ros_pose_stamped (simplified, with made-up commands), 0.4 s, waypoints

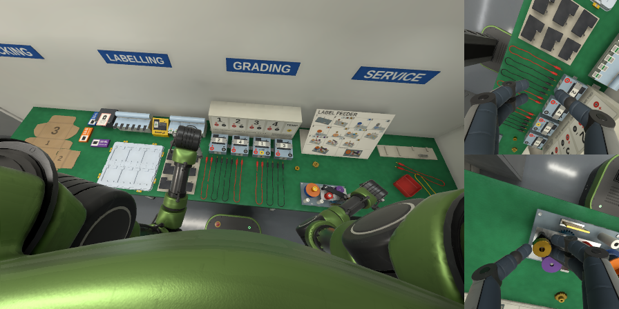R 330 -613 94, 0 0 -100, -36 93 0, 28, tips 0 -23 145, 12 22 146, -12 22 146. L 423 199 310, 0 0 -100, 93 37 0, 38, tips 0 28 145, 12 -27 147, -12 -27 147. Base. Camera 93 5 1010, 42 4 -91, 10 -100 0
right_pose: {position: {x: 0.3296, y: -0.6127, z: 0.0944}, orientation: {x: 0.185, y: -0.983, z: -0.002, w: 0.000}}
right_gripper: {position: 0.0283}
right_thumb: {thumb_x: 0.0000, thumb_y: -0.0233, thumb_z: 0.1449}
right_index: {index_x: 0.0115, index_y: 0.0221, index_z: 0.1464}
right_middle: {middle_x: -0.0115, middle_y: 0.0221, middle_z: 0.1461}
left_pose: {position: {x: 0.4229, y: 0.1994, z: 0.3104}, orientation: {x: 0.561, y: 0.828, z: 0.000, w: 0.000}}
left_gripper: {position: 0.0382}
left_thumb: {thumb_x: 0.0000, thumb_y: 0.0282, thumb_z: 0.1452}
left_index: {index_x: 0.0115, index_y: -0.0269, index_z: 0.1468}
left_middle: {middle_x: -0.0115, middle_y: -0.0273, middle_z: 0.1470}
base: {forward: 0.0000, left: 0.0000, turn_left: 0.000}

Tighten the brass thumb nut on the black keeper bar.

right_pose: {position: {x: 0.3294, y: -0.6136, z: 0.0935}, orientation: {x: -0.131, y: -0.991, z: -0.002, w: 0.000}}
right_gripper: {position: 0.0187}
right_thumb: {thumb_x: 0.0000, thumb_y: -0.0192, thumb_z: 0.1449}
right_index: {index_x: 0.0115, index_y: 0.0170, index_z: 0.1464}
right_middle: {middle_x: -0.0115, middle_y: 0.0179, middle_z: 0.1466}
left_pose: {position: {x: 0.4228, y: 0.1995, z: 0.3104}, orientation: {x: 0.561, y: 0.828, z: 0.000, w: 0.000}}
left_gripper: {position: 0.0383}
left_thumb: {thumb_x: 0.0000, thumb_y: 0.0283, thumb_z: 0.1452}
left_index: {index_x: 0.0115, index_y: -0.0267, index_z: 0.1467}
left_middle: {middle_x: -0.0115, middle_y: -0.0274, middle_z: 0.1469}
base: {forward: 0.0001, left: 0.0001, turn_left: 0.000}
